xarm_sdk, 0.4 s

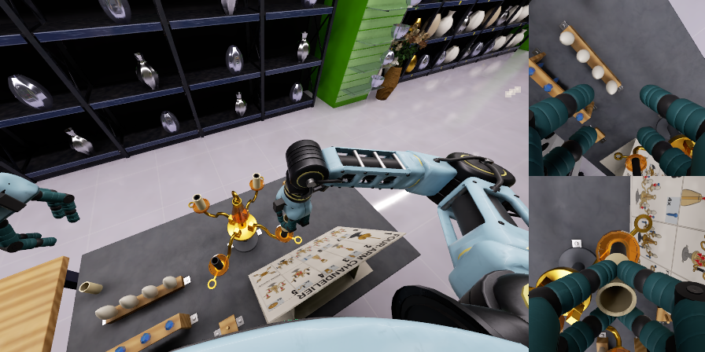R 337 -116 284, 3 3 -100, -96 -27 -4, 0, tips 19 -7 131, 19 7 131, -19 7 131, -19 -7 131. L 347 373 401, 0 0 -100, 91 -41 0, 32, tips 19 24 131, 19 -24 131, -19 -24 131, -19 24 131. Base. Head -10 50. Camera 129 -12 735, 63 -11 -77, -17 -98 0
right.set_servo_cartesian([336.7, -116.2, 284.5, -178.0, 1.2, -74.1])
right.set_gripper_position(0)
right.move_thumb(19.1, -6.7, 130.5)
right.move_index(18.6, 7.3, 130.6)
right.move_middle(-18.6, 7.0, 130.6)
right.move_ring(-18.6, -7.3, 130.6)
left.set_servo_cartesian([347.4, 373.3, 400.6, 180.0, 0.0, 65.8])
left.set_gripper_position(246)
left.move_thumb(18.6, 24.2, 130.9)
left.move_index(18.6, -24.3, 131.0)
left.move_middle(-18.6, -23.7, 130.9)
left.move_ring(-18.6, 24.3, 130.9)
base.move(0.0, 0.0, 0.0)
head.move(-10.0, 50.1)

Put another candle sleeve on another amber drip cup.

right.set_servo_cartesian([336.4, -115.7, 236.4, -177.9, 1.2, -74.1])
right.set_gripper_position(4)
right.move_thumb(18.6, -0.2, 127.5)
right.move_index(18.6, -3.7, 125.6)
right.move_middle(-18.6, -4.1, 125.6)
right.move_ring(-18.6, 4.2, 125.6)
left.set_servo_cartesian([347.4, 373.5, 400.4, 180.0, 0.0, 65.8])
left.set_gripper_position(250)
left.move_thumb(18.7, 24.6, 131.0)
left.move_index(18.6, -25.1, 130.9)
left.move_ring(-18.6, 24.7, 130.8)
